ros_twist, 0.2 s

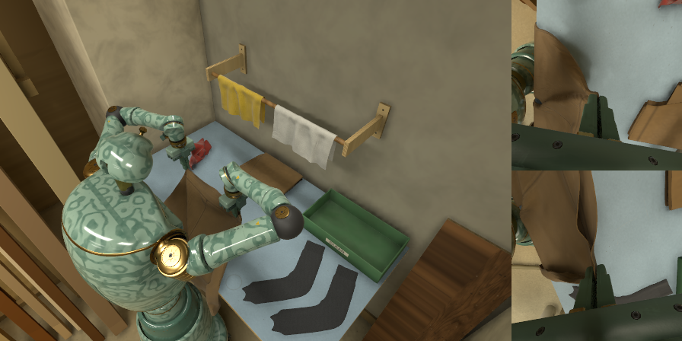R 356 -129 221, 0 0 -100, 100 0 0, 4. L 363 206 242, 0 -7 -100, 100 1 0, 2. Base. Camera -80 -705 1158, 49 52 -70, 71 -70 -2

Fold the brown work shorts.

right_twist: {linear: {x: 0.032, y: 0.000, z: -0.036}, angular: {x: 0.00, y: 0.00, z: 0.00}}
right_gripper: {position: 0.006}
left_twist: {linear: {x: 0.034, y: 0.001, z: -0.038}, angular: {x: 0.00, y: 0.00, z: 0.00}}
left_gripper: {position: 0.005}
cmd_vel: {linear: {x: 0.000, y: 0.000}, angular: {z: 0.00}}
